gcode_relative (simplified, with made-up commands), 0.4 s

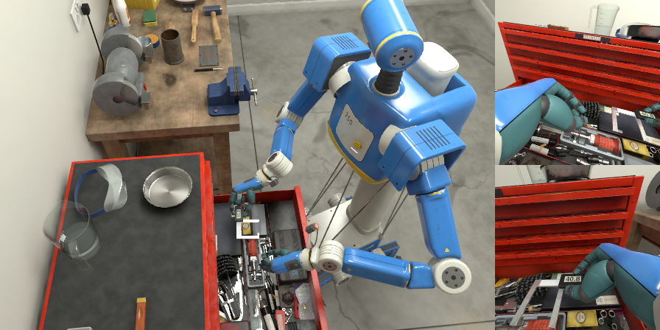R 533 -15 864, 45 54 -71, 77 -64 0, 13, tips 15 27 124, 16 66 125, 6 45 63. L 520 180 893, 16 -72 -67, -98 -21 0, 7, tips 15 -36 124, 21 -57 126, 4 -58 126. Base. Camera 813 652 2140, -25 -53 -81, -90 43 0

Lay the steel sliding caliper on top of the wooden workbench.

T1 G91 G1 X-15.6 Y-69.5 Z51.2 A-0.2 B0.1 C3.0 S0.5
T1 M100 (thumb) 0.0 1.2 -1.1
T1 M100 (index) 0.0 -1.0 -1.0
T2 G91 G1 X0.0 Y0.0 Z0.0 A0.0 B0.0 C0.0 S7.2
